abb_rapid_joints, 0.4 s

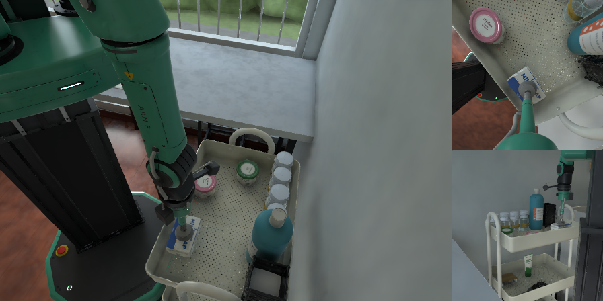R joints -37 45 38 91 1 6 110, 329 207 772, 0 0 -100, 96 29 0, 0. Torso joints 819. Camera 596 127 1388, -54 38 -75, 52 85 5
MoveAbsJ [-37.4,45.2,37.9,91.0,0.7,5.7,110.1], vmax, fine, tool0;
g_MoveTo 0.0;
Set_torso [819.0];

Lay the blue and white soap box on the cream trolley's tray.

MoveAbsJ [-38.2,45.6,37.5,90.4,0.7,6.2,110.9], vmax, fine, tool0;
